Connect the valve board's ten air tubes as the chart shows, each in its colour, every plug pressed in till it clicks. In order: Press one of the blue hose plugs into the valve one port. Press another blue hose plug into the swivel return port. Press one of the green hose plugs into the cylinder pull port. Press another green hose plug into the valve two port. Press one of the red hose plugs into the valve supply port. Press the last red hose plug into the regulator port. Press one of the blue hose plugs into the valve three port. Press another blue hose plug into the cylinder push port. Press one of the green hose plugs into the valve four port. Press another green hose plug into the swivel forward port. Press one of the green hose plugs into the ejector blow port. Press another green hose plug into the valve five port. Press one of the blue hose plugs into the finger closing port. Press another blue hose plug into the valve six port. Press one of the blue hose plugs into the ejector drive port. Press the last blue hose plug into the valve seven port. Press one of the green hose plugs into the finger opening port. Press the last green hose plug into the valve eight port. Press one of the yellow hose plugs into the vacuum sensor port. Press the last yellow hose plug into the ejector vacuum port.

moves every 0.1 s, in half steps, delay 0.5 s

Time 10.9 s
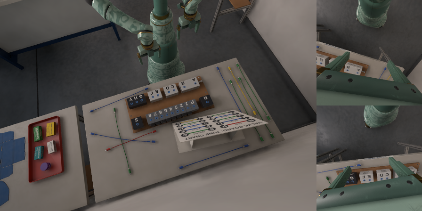C571 R476698391500600499591500541110e417615423 L533685424500600499591500540110e548632496

hold
Le518498496
Le545494487
Le565490482
Le571484477
Le569478472
Le567472468
Le563468465
R498496501 L503498501e555466467
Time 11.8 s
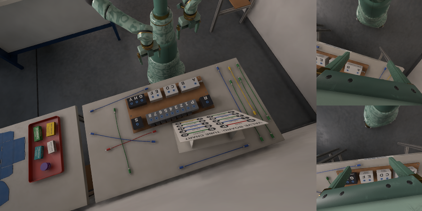C571 R476698391500600499591500541110e417615423 L533685424501600499591500540110e556631494

R496488497 L510490502e540476481
R495478494497502499500 L520480499498500501500
R490460487 L536468496
R482444482496504497500 L553454495497502499500
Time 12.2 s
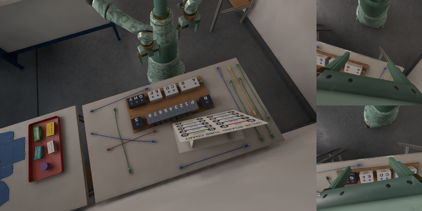C571 R476698391500600499591500541110e417615423 L533685424501600499591500540110e570626487

R479428475495504498500 L567442492495502498500
R475420472495506498500 L577436490494502496500
R475416472495506498500 L579432489494502496500
R475414470495506498500 L580430491495502498500
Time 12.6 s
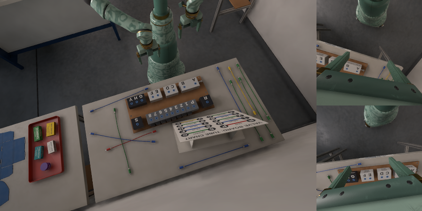C571 R475694390500600498592500540110e414614423 L538681424500600498591500540110e577622486

R475416470495504498500 L580430491495500498500
R475416470495504498500 L580434491494500496500
R475414470495506498500 L582432490494502496500
R475414470495506498500 L580432491495502498500
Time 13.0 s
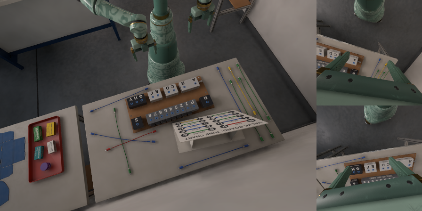C571 R470677384502600493593500536110e406606420 L553668422502600493592500539110e589617488

R475416472495506498500 L580432491495502498500
R475416472495506498500 L580432491494502496500
R473416471495506498500 L579432489494502496500
R475418472493504499500 L575434491495500498500
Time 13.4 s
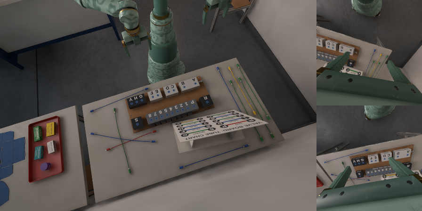C571 R464659377503599489594500533110e398597417 L570653420504599489593501538110e600609491

R476426474495504498500 L569440491496500497500
R482440480496504497500 L557450495496500497500e516476506
R486456485 L540464496496500497500
R491472491497502499500 L525478497
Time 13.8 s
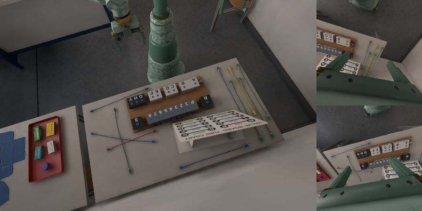C571 R459641371505599484596500529110e393587416 L587638418506599484593501536110e609600493

R496488497 L511490499
R500496500 L503496501
hold
hold
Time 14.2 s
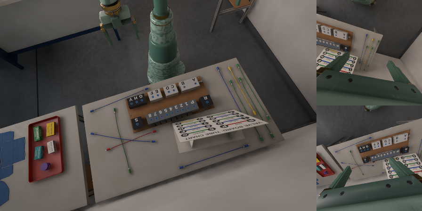C571 R455628367506598481596500526110e390581415 L600628417507598481593500536110e613594495

L500500500
R498504501e500506500 L500504500e503502501
R500512500e499510498 L500510500e507502501
R500520500e499516498 L500518500e510504502
R500524500e499522498 L500524500e508510503
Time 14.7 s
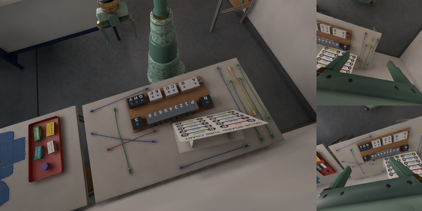C571 R454626366506598480597500526110e390580415 L601626417508598481593500536110e614593495

R498530501e499528498 L500532500e508520503
R499538503e499536498 L499540503e508528503
R501546502e499542498 L499546503e506534504
R500552500e500544500 L500552500e506536504
R500552500e500542500 L500552500e504538503
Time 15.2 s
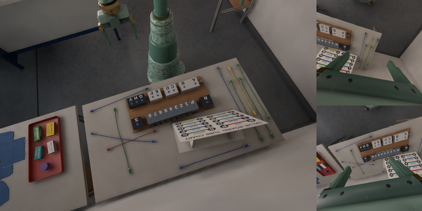C571 R454630366506598480597500526110e390584415 L601629416508598481593500536110e615595495

R500546500e500540500 L500544500e504536503
R500540500e499538498 L500538500e505534502
R499540503e499540498 L501540502e505536502
R499540503e499542498 L499542503e505538502
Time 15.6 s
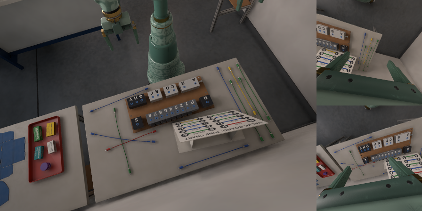C571 R454639366505598480597500526110e390592415 L601639417508598481593500536110e616601495

R500540500e499542498 L500542500e504538500
R500544500e501542497 L500544500e504540500
R500546500e501544497 L500546500e504540500
R500544500e499542498 L500544500e504540500
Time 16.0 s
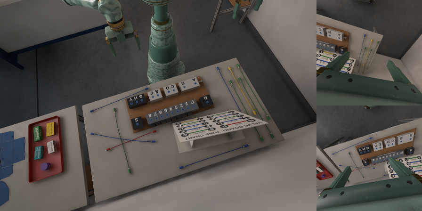C571 R454649366506598480597500526110e389601415 L601649416508598481593500536110e617609495

R500546500e499542498 L500546500e504542500
R498544501e499544498 L499544503e504542500
R498544501e499544498 L499544503e504540500
R501542502e501540497 L500542500e504538500
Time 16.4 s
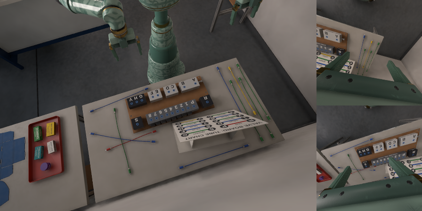C571 R454658366506598480597500526110e389610414 L601658416508598481593500536110e618618495

R501540502e501540497 L500540500e504538498
R500538500e501540497 L500538500e504536500
R498538501e498538496 L500538500e504536500
R498542501e498540496 L500542500e506538499
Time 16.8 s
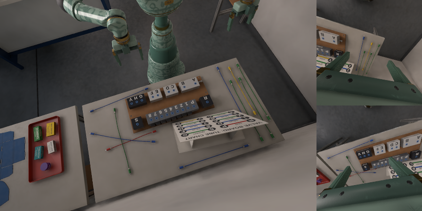C571 R454668366506598480597500526110e389619414 L601668416508598481593500536110e619626495

R500546500e500542496 L499546503e506542499
R500546500e500542496 L500544500e506542499
R500544500e500542496 L500544500e505540497
R501542502e500542496 L500542500e506540499
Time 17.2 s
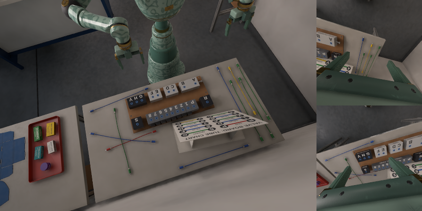C571 R454676366506598480597500526110e389627414 L601677416508598481593500536110e620634495

R501542502e500542496 L499542503e506540499
R498542501e498540496 L501542502e506540499
R498544501e498542496 L500544500e505540497
R500542500e500540496 L500542500e507538497
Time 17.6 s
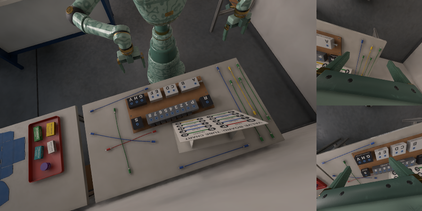C571 R454686366505598480597500526110e388636413 L601686416508598481593500536110e621643495

R501542502e499540494 L500542500e508538498
R501542502e499542494 L500544500e508540498
R498544501e499542494 L498544501e508540498
R498540501e497540495 L498538501e508538498
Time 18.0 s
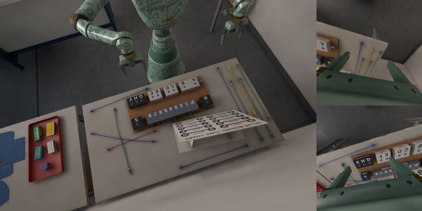C571 R454696366505598480597500526110e388645412 L601696416508598481593500536110e623652494

R500534500e499538494 L501534502e510536498
R500524500e499532494 L501526502e510528498
R500516500e498522496 L500518500e506518499
R499510503 L498510501e504508498
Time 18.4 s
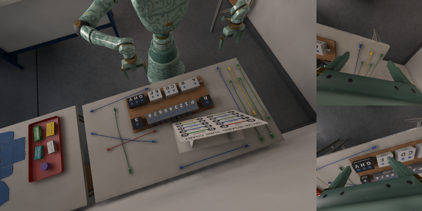C571 R454705366505598480597500526110e387654411 L601705416508598481593500536110e624660494

Le503500501
hold
hold
hold
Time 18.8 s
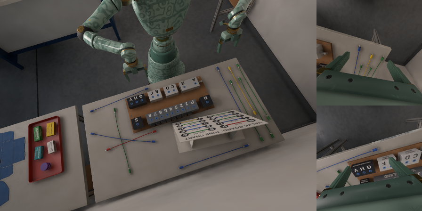C571 R454711366506598480597500526110e387661410 L601712416508598481593500536110e626666493

hold
R502500499496496500460 L500500500500500500460
R505500497490492498460 L498502496501496502460
R511500495482482495460 L495504494502490504460
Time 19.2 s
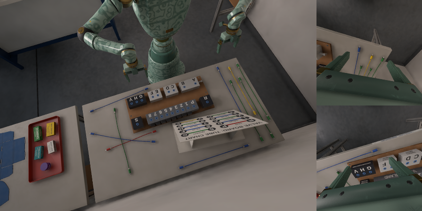C571 R454712366506598480597500526110e387661410 L601712416508598481593500536110e626666493

R514498493472474491460 L492506488502486504460
R517498490462466489460 L491508486503484505460
R522496490457460489487 L490508485503482505488
R524496491458456491500 L490508483504480505500
R525494492458454491500 L490510483504478505500
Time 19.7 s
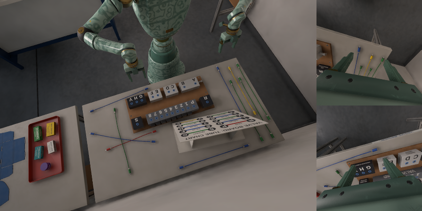C571 R455712366507597476595500530070e386661412 L601713416507598481592501538069e626666492

R523494493459452493500 L490510483504480503500
R524494495460450495500 L490508485504480503500
R522494496461450497500 L492506484504480503500
R521494497461452497500 L490508485503482501500
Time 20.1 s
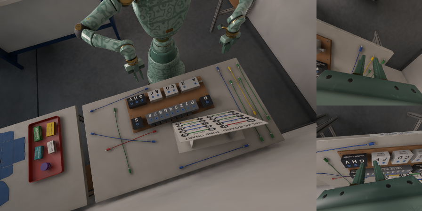C571 R459712364523586455585505553024e380658418 L599714413506599484587503550024e624667487

R521494499460452499500 L491508486503484501500
R522496500461450501500 L491508486503482501500
R521496501461450503500 L493508486503482501500
R518496500461452503500 L494506487503484501500
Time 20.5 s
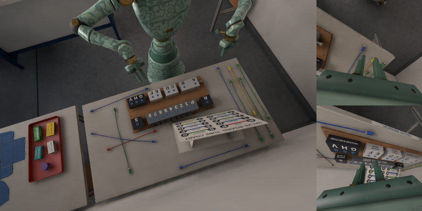C571 R465711362545570444562521576024e376654422 L597716409505599488578504562024e622667482

R512496501472466502500 L494504492502490499500
R507498501483480501500 L496502495502494499500
R507498501490486502500 L499502498502496499500
R505500502492486502500 L499502498500496500500
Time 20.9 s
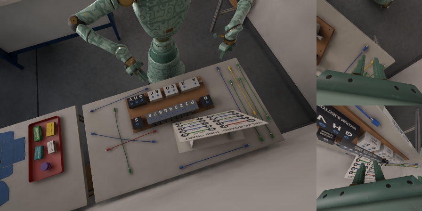C571 R470710362565554446533544584024e375653424 L595718406505599491569503572024e620667477

R504498500490488502500 L498500496500496500500
R504498500490488502500 L498500496500496500500
R505498502490488502500 L496500497500496500500
R504498500489486501500e506484484 L498502496502496499500
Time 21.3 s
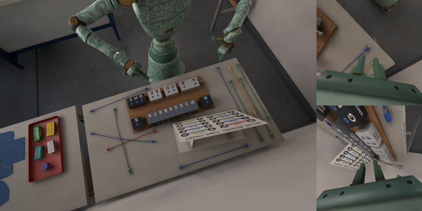C571 R472710362575546453513560579024e376654423 L594719404506600494564501577024e618667474

R505498502488482503500 L498502496502494499500
R504496500485480505500 L498502496502494499500
R506500504485478505500 L496502497500494500500
R507502506486478504500 L497502495500494500500
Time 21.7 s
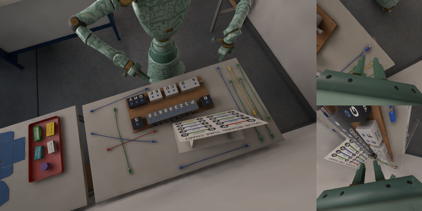C571 R473710362579544457505566575024e376653422 L594720403506600494561501579024e618667474

R509502505482474504500 L497502493501492497500
R511500504473464508500 L496504491501488497500
R513502505466454512500 L495506489501486497500
R514500507466450512500 L495506489504486498500
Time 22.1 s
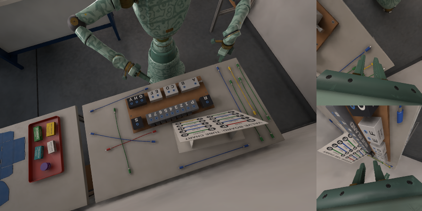C571 R474709362583542463494572569024e378650419 L593720402507600496558500581024e617667472

R512502507467450514500 L495506489503486496500
R511504508467448515500 L492506488503486496500
R511504508470448516500 L492504488501486497500
R512502506470448516500e533494467 L495504489500486496500
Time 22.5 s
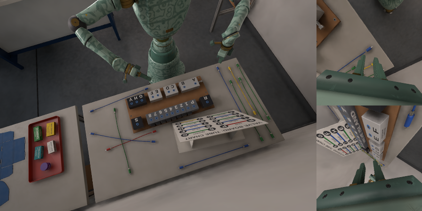C571 R476709363588541476477582552024e381649415 L593721400508600497552499586024e615667469

R510504506471448518500e534496468 L497506488502486495500
R508506507472446520500 L495506489502486495500
R507506506475446523500 L494504487500486496500
R506506504478448524500 L495506489500486496500
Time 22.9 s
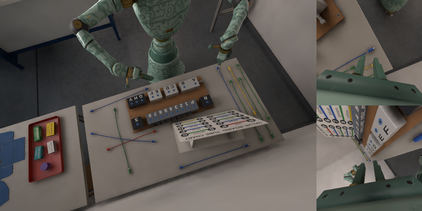C571 R479710365588547499454587517024e387647408 L591723398510599500543495590024e612667465

R506504504479448526500 L495506489499484494500
R504504505481448529500e557478466 L494506487499484494500
R502506504484448532500 L494504487499486494500
R501506502487448533500e574482465 L494504487501486493500
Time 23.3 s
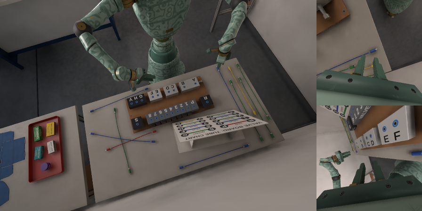C571 R481712366577560520444580479024e395645400 L590724395514599502533493594024e609666461

R501504502489448536500 L494506487501484493500
R500502500490452540500e583478474 L494506487498484492500
R502500499491456542500 L494506487498484492500
R502502499493458545500e595488481 L494506487498484492500
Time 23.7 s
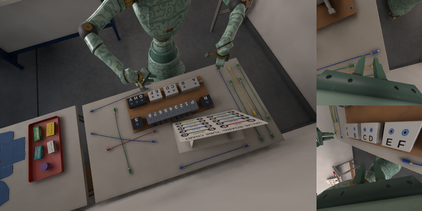C571 R482713366553577535444563446024e408640393 L589725392517598504521492597024e605666457

R502500499496464548500e598496487 L493506486498484490500
R504500498497470550500e602506491 L493506486495482489500
R504498498495472551500e601508498 L493506486495480489500
R505498496493470545500e590512504 L492506484495480489500
